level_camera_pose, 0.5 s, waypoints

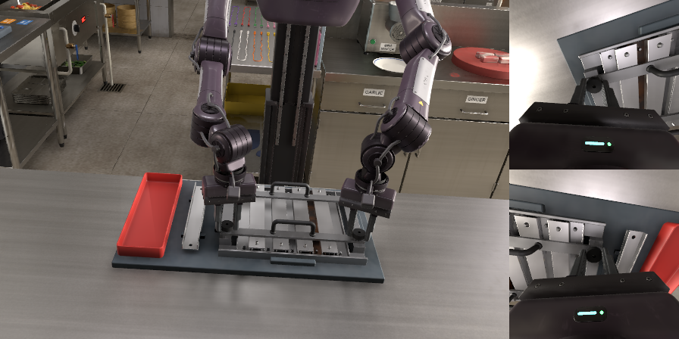R -17 674 854, -1 100 0, -98 -1 -21, 28. L 282 673 850, 0 100 0, -93 0 37, 28. Base. Camera 739, 3 52 85, 100 -7 0
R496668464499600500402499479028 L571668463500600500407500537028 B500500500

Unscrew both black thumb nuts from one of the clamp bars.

R496668464500600500477500403000 L570668463500600500426500432000
